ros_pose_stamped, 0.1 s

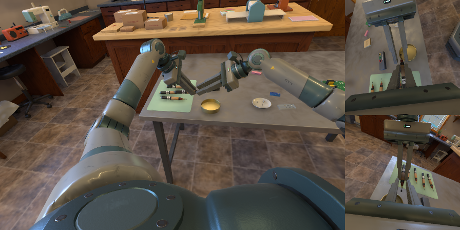R 739 139 98, 23 80 -56, 97 -11 23, 26. L 743 173 94, 20 -53 -82, -95 11 -30, 14. Camera 77 205 526, 76 8 -65, 2 -99 -10
right_pose: {position: {x: 0.7392, y: 0.1392, z: 0.0977}, orientation: {x: -0.622, y: -0.625, z: -0.412, w: 0.229}}
right_gripper: {position: 0.0257}
left_pose: {position: {x: 0.7433, y: 0.1732, z: 0.0937}, orientation: {x: 0.604, y: -0.739, z: 0.282, w: 0.094}}
left_gripper: {position: 0.0144}

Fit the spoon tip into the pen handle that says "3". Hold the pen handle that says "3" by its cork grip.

right_pose: {position: {x: 0.7389, y: 0.1375, z: 0.0980}, orientation: {x: -0.621, y: -0.626, z: -0.412, w: 0.229}}
left_pose: {position: {x: 0.7432, y: 0.1732, z: 0.0939}, orientation: {x: 0.604, y: -0.739, z: 0.282, w: 0.094}}
left_gripper: {position: 0.0000}
